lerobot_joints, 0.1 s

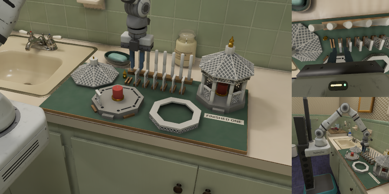R joints 23 41 100 0 39 -26, 569 -212 897, 0 0 -100, 6 -100 0, 24. Torso joints 534. Base. Camera -342 -560 1413, 78 27 -56, 34 -94 2
{"j1.pos": 22.6, "j2.pos": 40.6, "j3.pos": 100.3, "j4.pos": -0.1, "j5.pos": 39.4, "j6.pos": -26.0, "grip.pos": 21, "t1.pos": 534.5, "forward.pos": 0.0, "left.pos": 0.0, "turn_left.pos": 0.0}

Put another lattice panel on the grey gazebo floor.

{"j1.pos": 22.6, "j2.pos": 41.0, "j3.pos": 100.3, "j4.pos": -0.1, "j5.pos": 39.0, "j6.pos": -25.7, "grip.pos": 21, "t1.pos": 534.4, "forward.pos": 0.1, "left.pos": 0.0, "turn_left.pos": 0.0}
